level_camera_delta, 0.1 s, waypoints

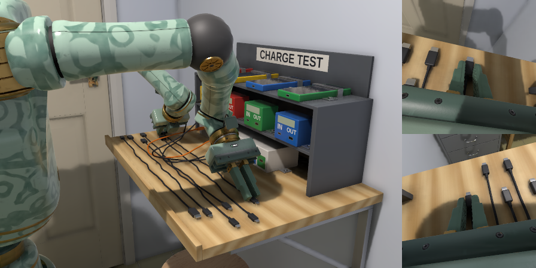R 102 356 700, 36 63 -69, -89 1 -45, 11. L -131 356 1161, -33 65 69, 90 -1 44, 15. Base. Camera 372, 0 30 95, 100 1 0

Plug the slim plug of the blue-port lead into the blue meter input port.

R501502501500499501489 L501501500499500500485 B500500500
